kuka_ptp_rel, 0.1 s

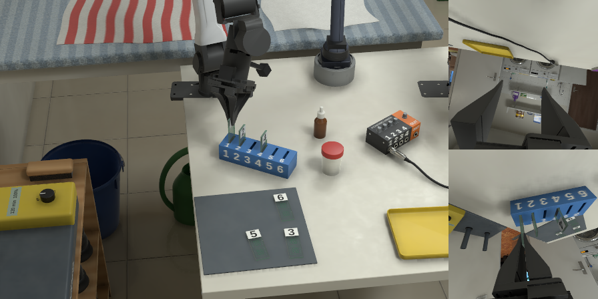R joints 22 -22 132 45 112 40, 300 -244 87, 50 -20 -84, 39 92 1, 3. L joints 0 -42 154 5 88 -1, 351 294 117, 89 -3 -45, 4 100 0, 75. Camera 1563 -203 1031, -78 -4 -63, -3 100 -2

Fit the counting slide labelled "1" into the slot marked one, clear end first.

R: PTP_REL {A1 0.01, A2 0.31, A3 0.65, A4 -0.82, A5 0.17, A6 0.29}
R: GRIP(0.0)
